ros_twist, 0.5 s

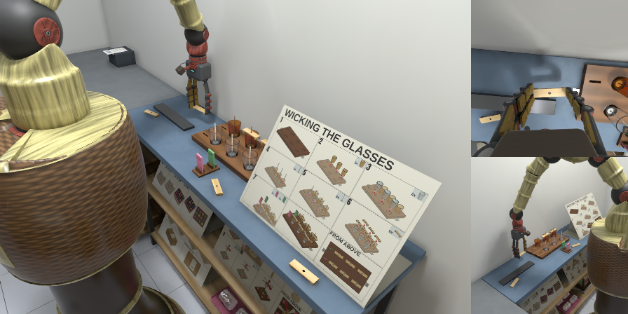R 626 103 72, 0 1 -100, -14 -99 -1, 71. Camera -273 -730 666, 66 49 -57, 60 -80 1

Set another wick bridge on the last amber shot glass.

twist: {linear: {x: -0.053, y: -0.189, z: 0.090}, angular: {x: 0.00, y: 0.00, z: -0.13}}
gripper: {position: 0.066}
